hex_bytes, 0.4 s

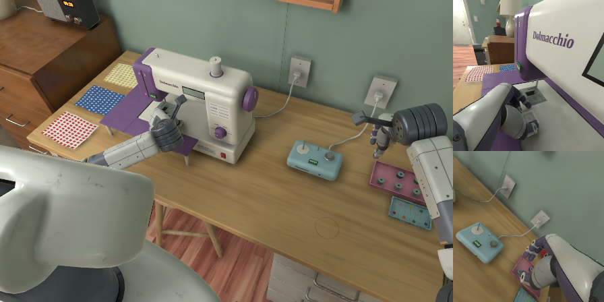R 355 639 512, 0 100 0, 29 0 96, 28, tips 15 25 125, 23 69 126, 6 69 126, -10 40 66, -21 39 60. L -213 751 752, 30 73 62, 84 10 -53, 19, tips 15 -22 125, 15 -68 125, 7 -43 74, -10 -40 66, -21 -39 59. Camera 1604, -4 78 63, 100 5 0

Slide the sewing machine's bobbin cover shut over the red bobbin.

8028018008008007FFB478008008008008008008008008008008008008008008007F87D4802800800800F0E7F77AA7F7800800800800800800800800800800800800
